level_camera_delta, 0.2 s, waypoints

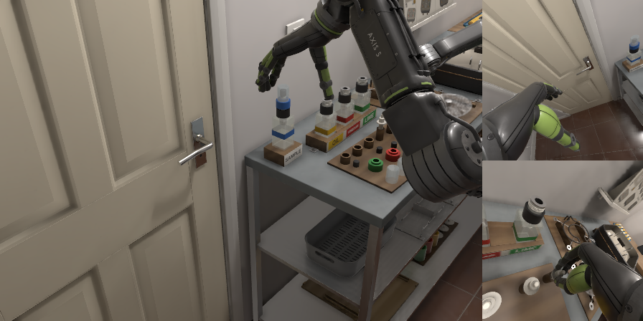R 491 745 1450, 0 100 -1, 4 1 100, 10, tips 15 33 125, 24 59 126, 6 57 125, -10 40 65, -21 39 59. L 88 388 838, 0 100 0, 86 0 -52, 96, tips 15 12 123, 21 -106 124, 4 -106 125, -13 -107 122, -28 -104 102. Base. Camera 831, -2 54 84, 100 4 0

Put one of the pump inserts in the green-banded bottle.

R499476500500500500490t500507498i499494498m500498499r500500496l500501496 L500500500500500500500 B500500500
